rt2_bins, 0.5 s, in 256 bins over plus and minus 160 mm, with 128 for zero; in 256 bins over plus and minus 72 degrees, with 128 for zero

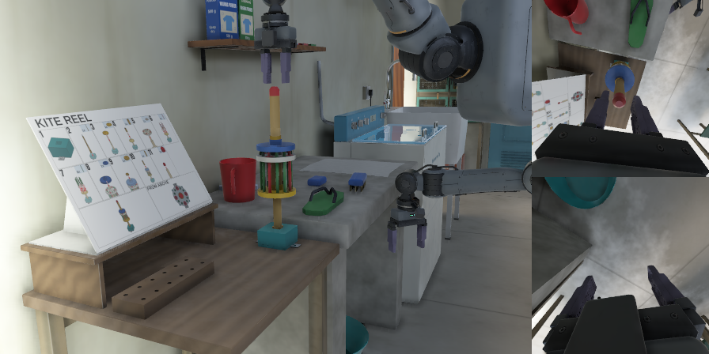R 388 52 598, 0 0 -100, 0 -100 0, 94. L 298 508 1133, 0 0 -100, -69 -72 0, 40. Base. Camera -897 925 1147, 93 -30 -21, -31 -95 -3

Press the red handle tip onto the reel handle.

0 128 128 128 128 128 128 0 172 83 137 128 128 128 126 128 128 128
